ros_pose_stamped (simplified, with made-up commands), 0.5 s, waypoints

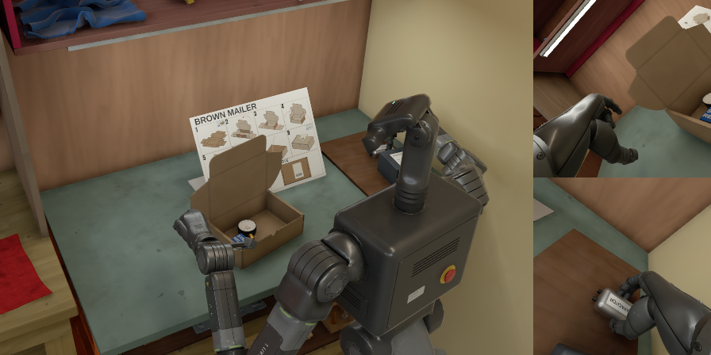R 569 -588 887, 0 0 -100, 95 -30 0, 40, tips 15 16 124, 24 71 125, 7 71 125, -10 40 59, -21 40 54. L 460 253 1006, 62 -8 -78, -76 20 -62, 49, tips 15 -3 125, 15 -91 125, 7 -44 74, -10 -40 65, -21 -39 59. Base. Camera -618 865 2097, 63 -50 -59, -60 -80 3
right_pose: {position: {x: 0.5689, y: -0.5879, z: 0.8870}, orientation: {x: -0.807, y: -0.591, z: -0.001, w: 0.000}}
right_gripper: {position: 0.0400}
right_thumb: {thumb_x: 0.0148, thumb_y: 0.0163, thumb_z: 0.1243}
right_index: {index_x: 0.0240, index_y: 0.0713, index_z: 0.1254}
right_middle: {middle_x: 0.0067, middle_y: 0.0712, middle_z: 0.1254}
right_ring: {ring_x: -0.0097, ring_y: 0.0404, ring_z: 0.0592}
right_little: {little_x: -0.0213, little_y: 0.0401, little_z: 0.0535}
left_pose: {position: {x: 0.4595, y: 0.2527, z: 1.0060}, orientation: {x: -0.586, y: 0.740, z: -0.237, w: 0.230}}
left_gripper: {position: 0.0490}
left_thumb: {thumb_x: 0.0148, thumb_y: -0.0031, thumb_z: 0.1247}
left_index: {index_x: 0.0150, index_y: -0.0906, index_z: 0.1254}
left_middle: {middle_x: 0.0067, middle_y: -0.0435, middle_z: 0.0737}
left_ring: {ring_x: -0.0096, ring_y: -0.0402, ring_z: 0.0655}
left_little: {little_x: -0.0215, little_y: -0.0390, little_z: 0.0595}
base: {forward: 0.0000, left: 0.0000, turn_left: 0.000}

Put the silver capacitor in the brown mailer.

right_pose: {position: {x: 0.5688, y: -0.5866, z: 0.9456}, orientation: {x: -0.807, y: -0.591, z: -0.001, w: 0.000}}
right_gripper: {position: 0.0249}
right_thumb: {thumb_x: 0.0161, thumb_y: 0.0393, thumb_z: 0.1201}
right_index: {index_x: 0.0226, index_y: 0.0598, index_z: 0.1223}
right_middle: {middle_x: 0.0061, middle_y: 0.0595, middle_z: 0.1214}
right_ring: {ring_x: -0.0098, ring_y: 0.0414, ring_z: 0.0569}
right_little: {little_x: -0.0212, little_y: 0.0410, little_z: 0.0521}
left_pose: {position: {x: 0.4597, y: 0.2525, z: 1.0060}, orientation: {x: -0.586, y: 0.740, z: -0.237, w: 0.230}}
left_thumb: {thumb_x: 0.0148, thumb_y: -0.0032, thumb_z: 0.1247}
left_index: {index_x: 0.0153, index_y: -0.0911, index_z: 0.1253}
left_middle: {middle_x: 0.0066, middle_y: -0.0438, middle_z: 0.0731}
left_ring: {ring_x: -0.0096, ring_y: -0.0402, ring_z: 0.0651}
left_little: {little_x: -0.0213, little_y: -0.0390, little_z: 0.0595}
base: {forward: 0.0000, left: -0.0002, turn_left: 0.000}
